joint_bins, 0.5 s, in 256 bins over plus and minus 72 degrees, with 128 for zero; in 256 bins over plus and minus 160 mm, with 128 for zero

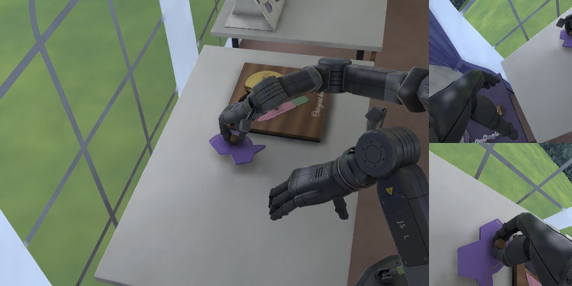R joints 69 50 -44 106 38 -103 66, 566 -331 867, 0 0 -100, 83 -56 0, 9, tips 15 32 125, 24 57 126, 7 56 126, -10 40 61, -21 40 55. L joints 127 39 -67 103 93 -98 47, 459 119 1144, 1 0 -100, -94 34 0, 96, tips 15 12 123, 21 -106 124, 4 -106 125, -13 -107 122, -28 -104 102. Torso joints 174. Base. Camera 602 637 1905, 1 -68 -73, -99 8 -9

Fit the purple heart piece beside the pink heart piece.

129 128 128 128 128 127 128 0 128 128 128 128 128 128 128 128 128 128 129 128 128 129 127 128 128 128 128 128 128 128 255 128 128 128 128 128 128 128 128 128 128 128 128 128 128 128 128 128 128 128
